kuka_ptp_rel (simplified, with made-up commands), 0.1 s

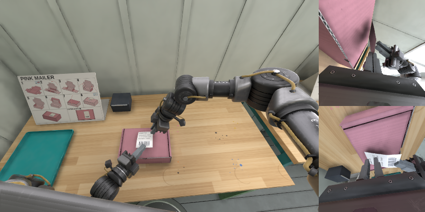R joints 84 4 -103 93 -53 -1 77, 452 86 143, -8 42 -91, -98 -18 0, 13. L joints 11 39 -98 128 69 -15 -79, 361 119 131, 89 -43 -17, 20 4 98, 0. Torso joints 818. Base. Head 8 49. Camera 127 9 710, 64 9 -76, 14 -99 0

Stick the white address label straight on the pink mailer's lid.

R: PTP_REL {A1 -1.13, A2 -1.51, A3 -0.44, A4 -2.23, A5 0.56, A6 -0.16, A7 -0.98}
L: PTP_REL {A1 -0.22, A2 -0.28, A3 0.03, A4 -1.45, A5 -0.24, A6 0.54, A7 1.02}
L: GRIP(0.0)
